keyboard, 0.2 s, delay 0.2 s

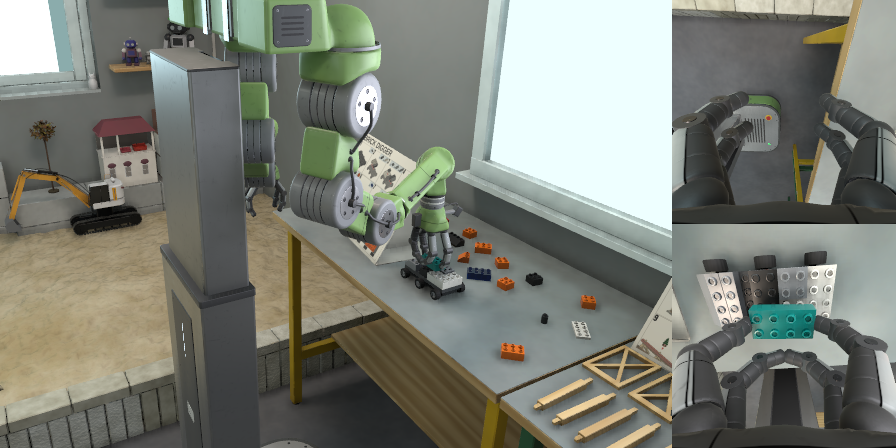R 245 708 1399, 0 100 -1, 47 -1 -88, 57, tips 19 -37 146, 18 36 146, -18 6 139, -18 -5 139. L -209 720 1762, 0 100 0, 86 0 51, 72, tips 18 44 147, 18 -44 146, -18 -43 147, -18 43 147. Base. Camera 798, 1 40 92, 100 -2 0

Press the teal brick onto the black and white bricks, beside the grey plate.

R> x15 index 1 0 0 L> x1
